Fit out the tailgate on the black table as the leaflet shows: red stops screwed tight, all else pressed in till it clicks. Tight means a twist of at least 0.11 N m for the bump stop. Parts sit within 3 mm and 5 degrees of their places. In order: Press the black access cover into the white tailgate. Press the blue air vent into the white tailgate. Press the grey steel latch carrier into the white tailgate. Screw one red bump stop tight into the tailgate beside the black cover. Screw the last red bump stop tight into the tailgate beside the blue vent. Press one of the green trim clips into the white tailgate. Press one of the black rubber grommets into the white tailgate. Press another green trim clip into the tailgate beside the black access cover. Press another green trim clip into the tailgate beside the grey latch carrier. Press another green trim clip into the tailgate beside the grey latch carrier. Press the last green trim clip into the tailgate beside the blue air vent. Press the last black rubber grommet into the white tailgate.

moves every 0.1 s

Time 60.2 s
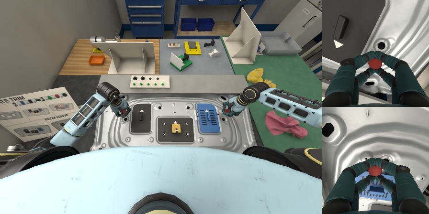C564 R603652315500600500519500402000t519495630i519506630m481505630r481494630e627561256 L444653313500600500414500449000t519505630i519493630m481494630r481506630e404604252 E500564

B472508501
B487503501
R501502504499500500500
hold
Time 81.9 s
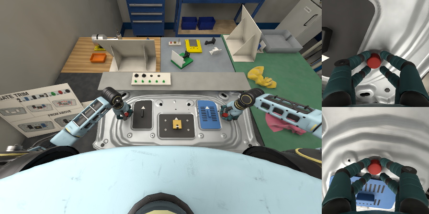C565 R603661312500600499519499402018t518483631i519517631m481517631r481483631e624565250 L443661311499600500413499450018t519517631i519483631m481483631r481517631e401603248 E500564

Ri500496500r500505500 L499500499500502500500t500495500i500505500m500504500
R499500499500502500500t500499500i500496500m500495500r500505500 Lt500495500i500506500m500504500r500496500
R499499499500502500500i500496500m500495500r500505500 L499499499500502500500t500495500i500500499m500504500r500496500
R499499498500504500500i500495500m500495500r500505500 L499499499500504500500t500495500i500500499m500504500r500496500
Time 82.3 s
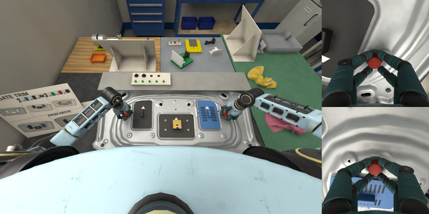C565 R603661312500600499517499402011t518485631i519513631m481512631r481489631e624565250 L443661311500600500412499452008t519511631i519487632m481487631r481513631e401603248 E500564

R499499499500509500500i500501500m500495500r500505500 L499500499500509500500t500495500m500504500r500496500
R499499499500517500500i500501500m500495500r500505500 L499500499500517500500t499500500m500500501r500496500
R499499500500535500500t500503499i500496498m500497498r500503498 L499500499500534500500t500501500m500499500r500496500
R499499499500552499500t500506498i500490496m500493496r500508496 L499500499500551499500r500496500
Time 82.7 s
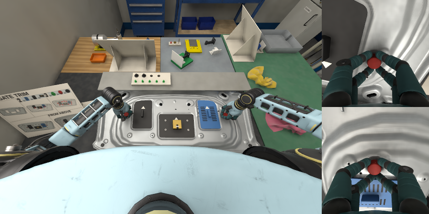C565 R603661312500600499499499400011t518484631i519512631m481507631r481493631e624565250 L444661311499600500405499469006t519508631i519486631m481489631r481508631e400601249 E500564

R499499499500564499500t500509497i500486495m500489494r500512494 L499500499500564499500t500497499i500503499m500505498r500498499
R499499499500568499500t500509496i500487494m500487493r500513493 L499500499500568499500t500492497i500511496m500512495r500491496
R499499499500570500500t500508497i500487494m500486493r500514493 L499500498500570500500t500488494i500518492m500518491r500485491
R499499499500570500500t500509496i500485492m500483491r500516491 L499499498499570500500t500488494i500518492m500518491r500483491
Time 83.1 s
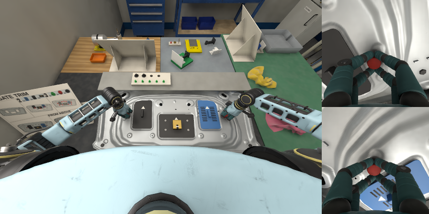C565 R603661311500600499431499428000t519489629i519506629m481506630r481495630e624566250 L444661311500600500409500542000t519504630i519490630m481493630r481505630e395596253 E500564

R499499499500570499500i500485492r500517491 L498499498499570500500
R499499498500570499500 L498499498499570500500
R499499498500570499500 L498499497500570500500
R500499497500571500500m500482491 L497499497500570500500
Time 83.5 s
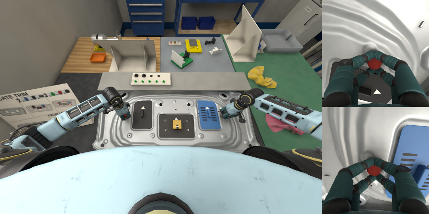C565 R603661311500600500400500501000t519491628i519504629m481506630r481495630e624566249 L444661311500600500469500595000t519503629i519491629m481493630r481505630e392591256 E500564

R500499497499571500500 L497499497500570500500
R499499497499570500500 L497499497499570500500
R499498496499570499500e500499502 L496499498500570500500
R499498496499570499500e500499502 L496499498500569500500
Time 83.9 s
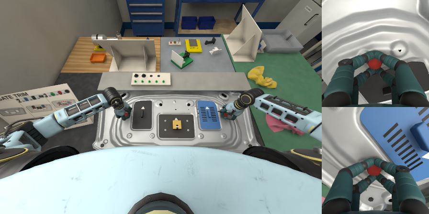C565 R603661312500600499425500566000t519491628i519504629m481506630r481496630e624567248 L444661311499600500538501592000t519503629i519492629m481494630r481505630e390587259 E500564

R498498495500570499500 L496499498500569500500
R498499495500570500500 L496499498500570500500
R497499495500570500500 L496499499500570500500
R497498495499571500500 L496499499500570500500
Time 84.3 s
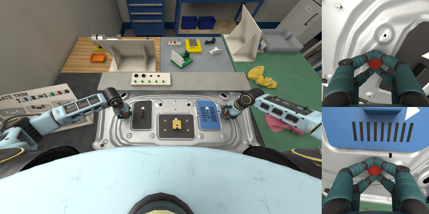C565 R603661312500600500496500600000t519492628i519504629m481507630r481496630e623566248 L443661310499600500593501536000t520503629i519492629m481494630r481505630e388584261 E500564

R496498496499571500500 L496499499500570500500m500516492
R496498496500571500500 L496499499500570500500
R496499496500570500500 L496499499499570500500
R495498496500568500500 L496499499499568500500r500483491
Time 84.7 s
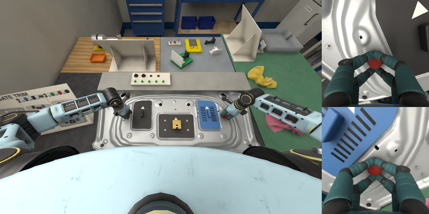C565 R603661312500600500577500563000t519492628i519505629m481507631r481496630e623567248 L443662311499600500586501448000t520503629i519492629m481495630r481506630e387581264 E500564

R495498496500561500500 L496499499500561500500
R495498497500552500500 L497499499500552499500
R495498497500541500500 L497499499500541499500
R495498497500532500500 L497499500500532500500
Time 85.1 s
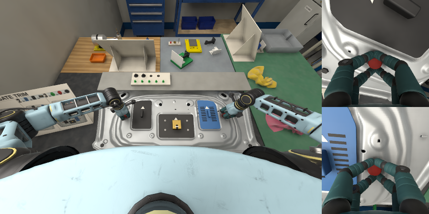C565 R603661311500600500600500504000t519492628i519504629m481507631r481497630e623568248 L443662311500600500537500407000t520503629i519492629m481495630r481506630e387579266 E500564

R495498498500520500500 L497498500500520500500
hold
Rt499507498i500486493
hold
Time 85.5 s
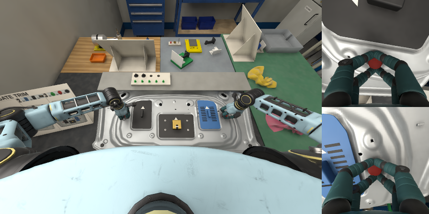C565 R603661311500600500599500487000t519491628i519503629m481508631r481498630e623568248 L443662311500600500520500402000t520503629i519491630m481495630r481506630e387579266 E500564

Rr500515491 L497499499
Rm500479489
Rt500508496r500516491 L497499499500506500500
L497498499500517500500
L497498499500524500500
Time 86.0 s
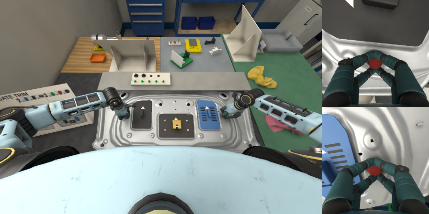C565 R603661312500600500599500487000t519492629i519503629m481508631r481498630e623568248 L443662311500600499510500400000t520502629i519491630m481495630r481506630e387578266 E500564

L497499499500525500500
L497499499500519500500
Li500516492
hold
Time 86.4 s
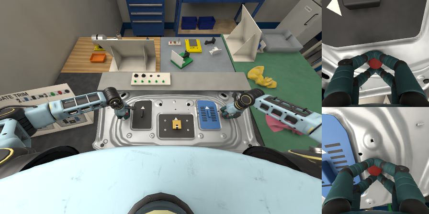C565 R603661311500600500599500487000t519492629i519503629m481508631r481498630e623568248 L443662311499600500490499401000t520502629i519491630m481495630r481506630e387578267 E500564

hold
hold
R498498498500500500500
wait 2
Ri500486492
R498498498
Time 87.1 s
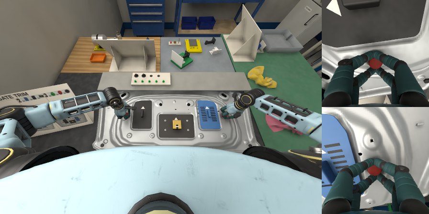C565 R604661311500600500599500487000t519492629i519503629m481508631r481498630e623568248 L443662311499600499489499401000t520502629i519491630m481495630r481506630e387578267 E500564

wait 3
Rt499507497m500480490r500515491 L497498498
Rt499503499i500494496m500488494r500507495 L497495499t499500499i500508496m500507496r500492495
Rt500495501i500506500m500501498r500494499 L497483499t499512502i500496500m500493500r500506500
Rt500491502i500514502m500510500r500485501 L498470503501498499500t499520502i500488501m500484501r500515500
R498498498t500490502i500516503m500510500r500484502 L500464516501493496500t499519502i500487501m500484501r500515501
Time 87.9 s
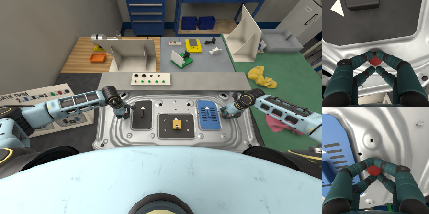C565 R604661311500600500599500487002t519487630i519505628m481511631r481496628e623568248 L443657311499600500490500401008t519512630i519487630m481489630r481511630e386576267 E500564

Rt499492502i500517503r500482503 L504468532500487492500t499511501i500490501
Rt500497500i500512501r500491501 L506477544500482489500
Ri500503500r500498500 L508484550500479488500t499500500
Rt500501500i500498500 L508489550501479488500
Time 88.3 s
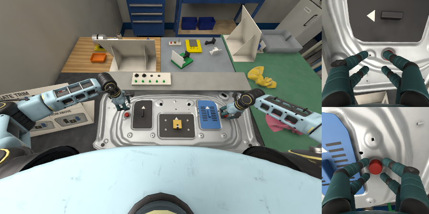C565 R604661312500600500599500487025t519481631i519522631m481518631r481480631e624568248 L446649324510600501507500400029t519523631i519478631m481478631r481521631e388575271 E500564

Rr500502500 L507490549502479488500
L507491548503479488500
L507491548504479489500
L507492548505479489500
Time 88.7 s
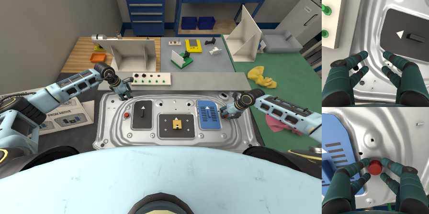C565 R604661311500600500599500487021t519481631i519519631m481518631r481482631e624568248 L448646341522597506531499405028t518522631i519478631m481478631r481522631e393576276 E500564

L507492549506479489500
L508492549507479489500
L508491549507479490500
L508491548508478490500
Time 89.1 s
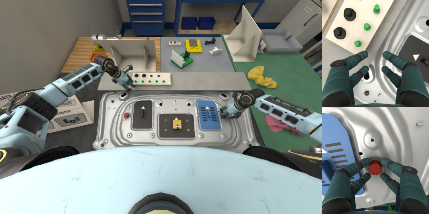C565 R604661311500600500599500487021t519481631i519519631m481518631r481482631e624568248 L451643358531593518552499415028t518522631i519478631m481478631r481522631e399578281 E500564

L507491548508478491500
L507492548509478491500
L507492548510479492500
L508494546510480493500
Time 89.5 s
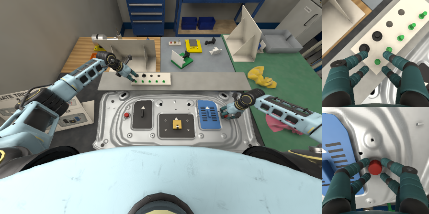C565 R604661311500600500599500487021t519481631i519519631m481518631r481482631e624568248 L454640375535588534572499430028t518522631i519478631m481478631r481522631e406579286 E500564

L507496542510481494500
L506503530507486496500
L503508518505491497500
L501509507
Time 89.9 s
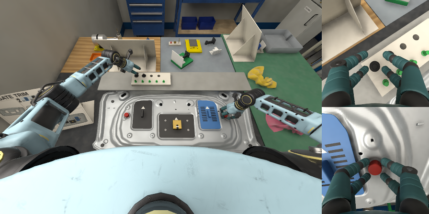C565 R604661311500600500599500487021t519481631i519519631m481518631r481482631e624568248 L456640387533582547583499444028t518522631i519478631m481478631r481522631e413580290 E500564

R499499499 L499505501502498500500
L499502499
hold
hold
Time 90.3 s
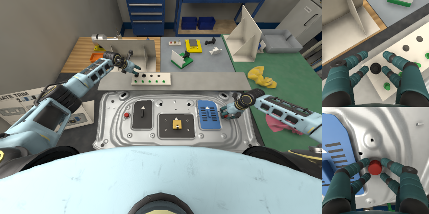C565 R604661311500600500599500487021t519481631i519519631m481518631r481482631e624568248 L456642388532582548583500445028t518522631i519478631m481478631r481522631e414581290 E500564

hold
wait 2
L499498499
hold
hold
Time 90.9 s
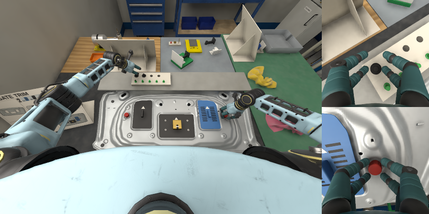C565 R604661311500600500599500487021t519481631i519519631m481518631r481482631e624568248 L456642388532582548584500445028t518522631i519478631m481478631r481522631e414581290 E500564

hold
R498499499t500498500i500502500m500502500r500498500 L500505498t500495500i500504500m500504500r500495500
R497496498 L501511498500500499500
R496486498r500498500 L501514498t500495500i500504500m500504500r500495500
R495475500 L500512499t500495500i500504500m500504500r500495500
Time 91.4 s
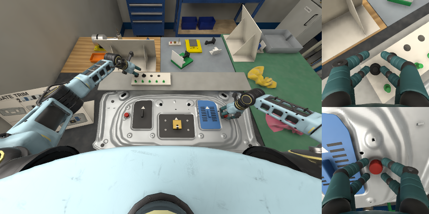C565 R603660311500600500599500487024t519480631i519520631m481520631r481480631e624567248 L456645388532581548583500445020t518518631i519481631m481481631r481518631e415582290 E500564

R485468507502497500500 L500508498t500495500i500504500m500504500r500495500
R472469516505494500500 Lt500495500i500504500m500504500r500495500
R459476524507491500500 L499502498t500495500i500504500m500504500r500495500
R452484528508490499500 Lt500495500i500504500m500499500r500498500
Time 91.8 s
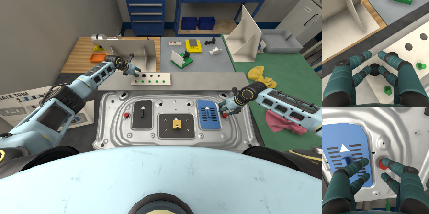C565 R596650316500600504600500492025t519479631i519521631m481520631r481480631e624566249 L456647388532581548583500445010t518512631i519485631m481484631r481513631e416583290 E500564

R448490530509489500500 Lt500495500i500504500m500499500r500501500
R447492531509489500500 Lt500495500i500504500
R447493531510488500500 Lt500496500i500504500
R447493531510488500500 L499498499i500504501
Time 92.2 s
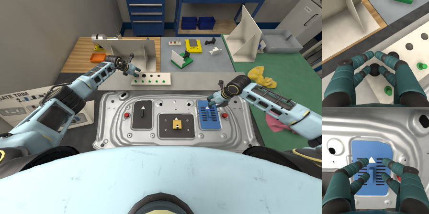C565 R579647326499599514600500505025t519479631i519521631m481520631r481480631e619576255 L456647388532581548584500445000t518506631i519490631m481483631r481514631e417583290 E500564

R448493531510488501500 L499491498i500504500r500499500
R448492531510489502500 L500482497i500505500
R448493530509489502500 L505473492501501500500t501496499i500504498m500504499r500495499
R448493530509489502500e473517528 L512470484500503500500t501493497i500509496m500510497r500490496
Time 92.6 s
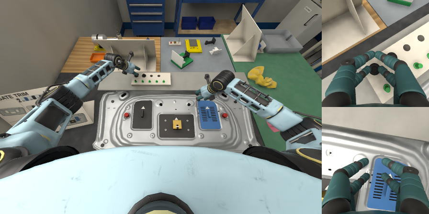C565 R562645337495597524598500518025t519479631i519521631m481520631r481480631e611584264 L457643387532581549583500445000t518505632i519492632m481484631r481513631e414581289 E500564

R448493530510488502500e472514528 L524477470500506500500t500490495i500513493m500514495r500486494
R448493530510488502500 L535488457500508500500i500514493
R449493530510488503500 L542499448500510500500
R449493531509489503500 L545506444500511500500
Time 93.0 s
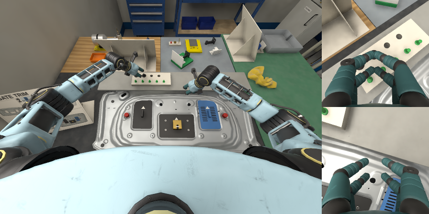C565 R544643348489594532595500532025t519479631i519521631m481520631r481480631e601589273 L467637376535581547579501439000t518504631i519493631m481492629r481504628e407581285 E500564

R449493531509489504500 L546509444499511499500
R449494531509489504500 L546513444499511499500
R449493531510488505500 L546514444499511499500
R450494531509488505500e465499523 L545515444499511500500
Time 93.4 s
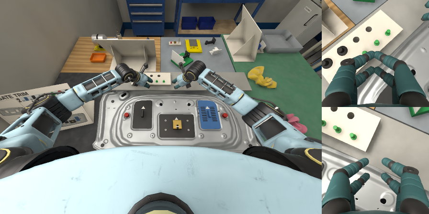C565 R527641359481590539590500544025t519479631i519521631m481520631r481480631e589591281 L482641358541581542571500430000t518504631i519493631m481492629r481504628e405585281 E500564

R450494530509488505500 L545515445500511500500
R451494530509489505500 L545515446500511500500
R454496528508490505500 L541516451500510499500
R461499524507491504500 L534518458499508499500
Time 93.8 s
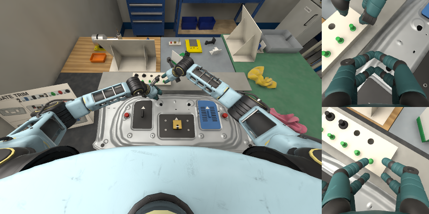C565 R511639368472585543584500554025t519479631i519521631m481520631r481480631e577590288 L495646342545581537563501422000t518504631i519493631m481492629r481504628e408590279 E500564

R473505516505494503500 L522519472
R486509508 L511518485
R495509502 L504513494500501500500
R500505500501500501500
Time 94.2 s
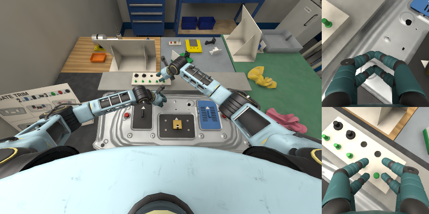C565 R502641374466582545580500560025t519479631i519521631m481520631r481480631e570590290 L503652333548581534559500419000t518504631i519493631m481492629r481504628e411594277 E500564

hold
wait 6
R501499499
hold
hold
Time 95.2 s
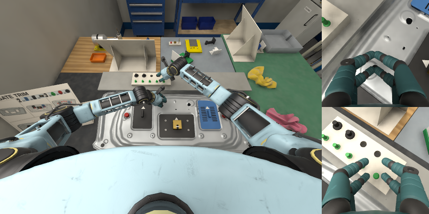C565 R502642374466582546580500560025t519479631i519521631m481520631r481480631e570590290 L503653333547581534558500419000t518504631i519493631m481492629r481504628e411594277 E500564

R502506499t500505500i500494500m500495500r500505500 Lt500494497i500511495m500504499r500497499
R502512498 L500498499t500504499i500501498m500497501r500505501
R502515498t500505500m500495500r500505500 L500491499t500514500i500489500m500489502r500514503
R501512498t500505500i500494500m500495500r500505500 L499483500t500517500i500485500m500486502r500517502
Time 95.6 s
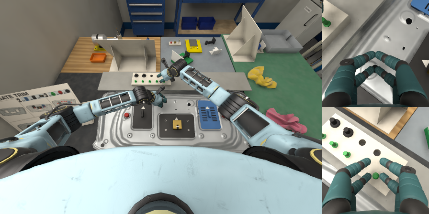C565 R503645374465582546580500560015t519484631i519516631m481516631r481484631e570591289 L503652333547581534558500419001t518509630i519491630m481489629r481509629e411594277 E500564

R501508499t500505500i500494500m500495500r500505500 L493478508500496500500r500513502
Rt500505500i500494500m500495500r500505500 L485478517500492500500
R501502499t500505500i500494500m500495500r500505500 L478483526500488500500
Rt500505500i500494500m500500499r500500499 L473488531500486500500
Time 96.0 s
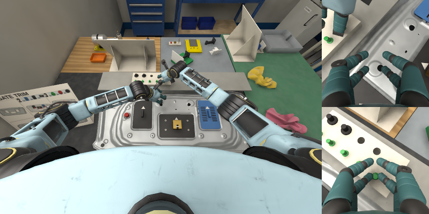C565 R503647374465582546580500560003t519490631i519509631m481512632r481488632e569592289 L499646338545581537564500423027t518522631i519478631m481478631r481521631e409591278 E500564

Rt500505500i500495500m500500499 L471492533500484500500
Rt500502499i500497498m500495498r500505498 L470493534500484500500
R500500498t500504498i500493496m500489497r500511497 L470494534500484500500
R500499498t500507495i500488493m500485494r500515494 L470494534500484501500
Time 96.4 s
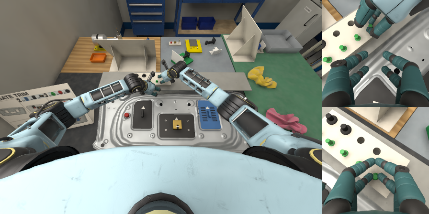C565 R503647374466582546580500560000t519493631i519506631m481512631r481488631e569592289 L488643349538581544577499436028t518522631i519478631m481478631r481522631e407589279 E500564

R501492498t500507496r500515494 L471494534501484501500
R501484498 L471494534501484501500
R504475494m500486494e512494502 L471494535501484500500
R507472487e520495499 L471494534500484500500
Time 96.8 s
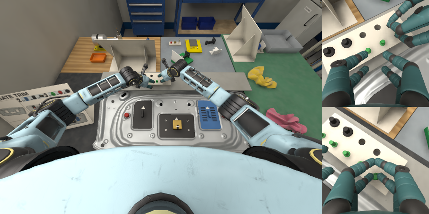C565 R503643373466582546580500560000t519494630i519505630m481511631r481489631e571591289 L478642362529581551587500451028t518522631i519478631m481478631r481522631e408588280 E500564

R517477472500502500500 L471495534500483500500
R526487458500503500500 L471494534501483501500
R533500448500505500500 L471494534501484501500
R535510444500505500500 L471493534501484501500
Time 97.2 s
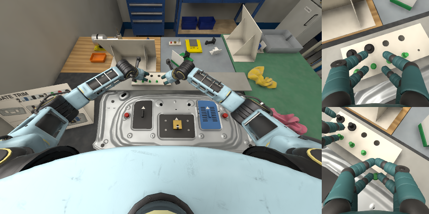C565 R511638362467582548582500557000t519494630i519505630m481511631r481489631e584593282 L468640373518582555595500469028t518522631i519478631m481478631r481522631e410586283 E500564

R533519445500505500500 L471494534501484500500
R531526448499505500500e537505462 L471496533500484500500
R526529456499504500500 L476499528501487500500
R521530465499503500500 L482502521501490500500
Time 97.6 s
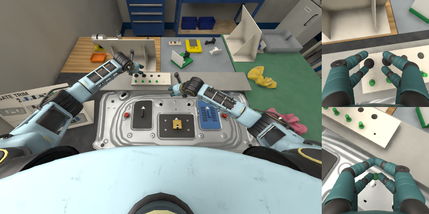C565 R521645346470582549585500552000t519494630i519505630m481511631r481489631e597595270 L458639385509582557599499486028t518522631i519478631m481478631r481522631e415584288 E500564

R513526478 L490506511501494501500
R506521488 L495508504
R502512495 L498507500
R500506498
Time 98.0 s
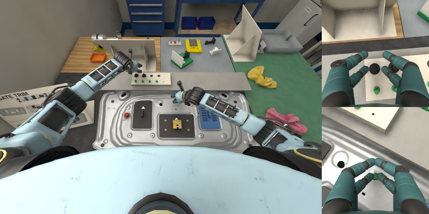C565 R525653340471582549586500551000t519494630i519505630m481511631r481489631e599596265 L455641388505581558600500491028t518522631i519478631m481478631r481522631e417584289 E500564

hold
hold
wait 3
R499500499 L500500499t500499500i500502500m500502500r500497500
R499501500 L499503499t500496499i500507498m500507498r500492498
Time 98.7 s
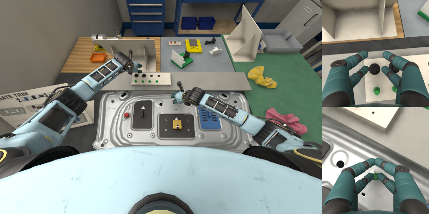C565 R525653340471582549586500551000t519494630i519505630m481511631r481489631e599596265 L455642388505581558600500491028t518522631i519478631m481478631r481521631e417584289 E500564

R498503500 L499505499500500499500t500499500i500502500m500502500r500498500
R499505500 L499506498t500496499i500506498m500506498r500494498
R500506499 L500506498t500500501i500500501m500500501r500499500
R500507498 L500506498t500497499i500505499m500505499r500494498
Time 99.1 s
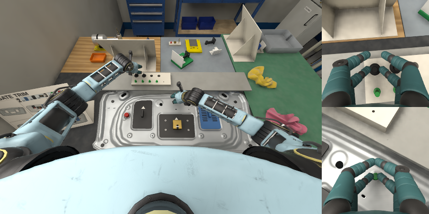C565 R524655341471582549586500551000t519494630i519505630m481511631r481489631e598597265 L455644388506581558600499491019t518519630i519483630m481483630r481516630e418585289 E500564

R500506498 L500506499t500500501i500500501m500500501r500500501
R500506498 L500506499i500498501m500498501r500503501
R500506499 L499506499i500497501
R500507499 L500505499
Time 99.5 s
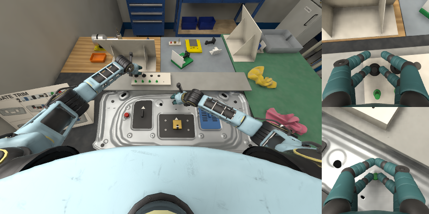C565 R524657340471582549586500551000t519494630i519505630m481511631r481489631e598598264 L455646389506581558600499491020t518519631i519482631m481482631r481516631e419586289 E500564

R500507499
L500501498
hold
L500500499
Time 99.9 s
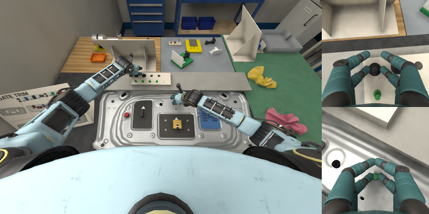C565 R524658341471582550586500551000t519494630i519505630m481511631r481489631e598598265 L455647389506581558600499491021t518519631i519482631m481482631r481518631e419586289 E500564

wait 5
L501499499
hold
hold
Lt500495500i500504500m500505500r500496500
L500499500500500501500
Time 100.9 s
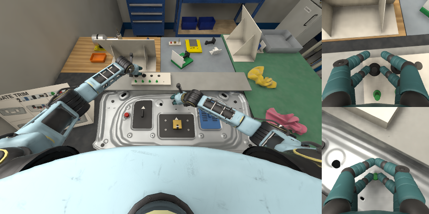C565 R524658341471582549586500551000t519494630i519505630m481511631r481489631e597598265 L455647389506581558600499491019t518518631i519482631m481482631r481517631e419586289 E500564

Lt500495500i500505500m500505500r500496500
Lt500495500i500505500m500505500r500496500
Lt500495500i500504500m500501500r500501500
Lt500494500i500504500m500500499r500501500
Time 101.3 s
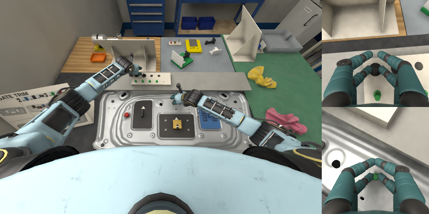C565 R524658341471582549586500551000t519494630i519505630m481511631r481489631e597598265 L455647389505581558600500491007t518511631i519488631m481486632r481515631e420586289 E500564

Lt500494500i500505500m500500499
Lt500495500
Li500505500
L500498499i500503500r500499500
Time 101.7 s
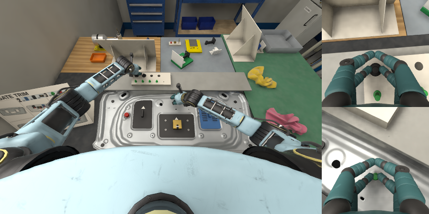C565 R524658341471582549586500551000t519494630i519505630m481511631r481489631e597598265 L455647389505581558600500491000t518505632i519491631m481485631r481516631e420586289 E500564

L500495499t500496498i500505498m500505498r500494498
L500490499t500493496i500509495m500510496r500489496
L500484499t500491495i500512493m500513495r500487495
L500480498i500512494
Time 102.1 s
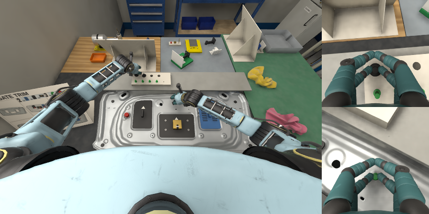C565 R524658341471582549586500551000t519494630i519505630m481511631r481489631e597598265 L455644389505581558600500491000t518504631i519493631m481487630r481514631e419585289 E500564

L501479494500501500500
L503480487500504500500
L506485476500508500500
L508491466500511500500
